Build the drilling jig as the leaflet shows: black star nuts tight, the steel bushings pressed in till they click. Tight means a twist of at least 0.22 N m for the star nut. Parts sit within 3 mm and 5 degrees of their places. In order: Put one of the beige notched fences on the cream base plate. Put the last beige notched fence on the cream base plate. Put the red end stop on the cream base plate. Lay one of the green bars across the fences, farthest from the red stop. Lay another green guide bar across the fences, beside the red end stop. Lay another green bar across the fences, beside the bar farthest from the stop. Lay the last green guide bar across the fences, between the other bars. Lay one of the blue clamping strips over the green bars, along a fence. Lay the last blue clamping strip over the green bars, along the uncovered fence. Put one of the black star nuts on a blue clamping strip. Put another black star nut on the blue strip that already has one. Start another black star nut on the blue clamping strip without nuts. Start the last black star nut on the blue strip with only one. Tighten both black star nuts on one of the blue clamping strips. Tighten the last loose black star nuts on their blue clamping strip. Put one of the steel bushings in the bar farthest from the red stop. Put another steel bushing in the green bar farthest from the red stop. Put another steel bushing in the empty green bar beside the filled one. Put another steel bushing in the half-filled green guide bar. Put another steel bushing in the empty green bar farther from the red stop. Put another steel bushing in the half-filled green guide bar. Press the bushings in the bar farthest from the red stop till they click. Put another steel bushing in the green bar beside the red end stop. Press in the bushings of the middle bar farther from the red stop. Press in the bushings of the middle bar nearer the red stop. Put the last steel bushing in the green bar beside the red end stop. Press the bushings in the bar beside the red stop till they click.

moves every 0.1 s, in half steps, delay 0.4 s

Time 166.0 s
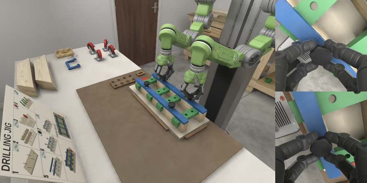C538 R537624447501600500400501499009t519488644i518513644m482511644r482489644e585588501 L564624402500600500410500543010t520512645i518486646m482488645r482511645e633586430

Rt498518491i502472484m502474486r502526486 Lt498485493i502525488m502519491r502479490
Rt498521488i502468480m502471483r502530482 Lt498486494i502523489m502517492r502481491
Rt498524486i502464476m502467479r502534478 Li502524488m502517492r502480490
Rt498525485i502463475m502465478r502536477 L502496501i502524488m502517492r502480490
Ri502463475m502465478r502535477 Li502523489m502517493r502481491
